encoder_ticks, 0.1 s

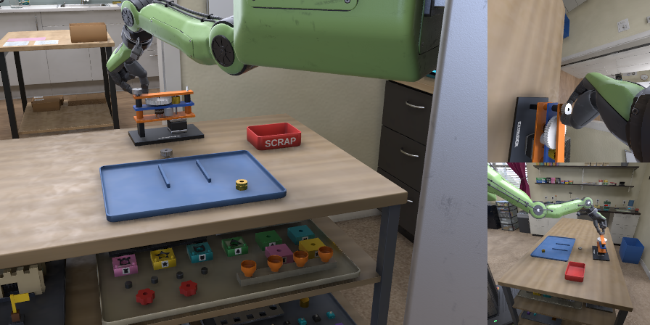R joints 48 18 54 -62 -35, 713 -400 987, 3 -55 -84, 97 23 -11, 11, tips 16 29 124, 15 65 125, 7 45 63, -10 42 56. Torso joints 785. Base. Camera -135 445 1245, 51 -78 -36, -84 -54 -1
2598,2247,2657,1345,1648,11,16,29,124,15,65,125,7,45,63,-10,42,56,785,0,0,2048

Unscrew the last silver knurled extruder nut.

2526,2246,2752,1389,1534,0,16,35,123,16,58,123,7,45,63,-11,42,56,785,0,0,2048
